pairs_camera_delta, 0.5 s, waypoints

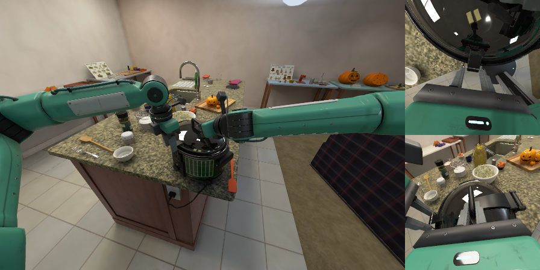R -3 -35 548, -51 -3 86, 81 -34 47, 14. L -119 40 509, 7 80 60, 66 42 -62, 36. Base. Camera 490, 0 -83 -56

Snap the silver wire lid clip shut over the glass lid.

R: position x=+4 y=+0 z=-8 rotation rx=-0.7 ry=-0.4 rz=-0.6 grip=+32 | L: position x=-16 y=+2 z=-17 rotation rx=+0.8 ry=+0.5 rz=-0.7 grip=+1 | base forward=+0 left=+0 turn_left=-0.1
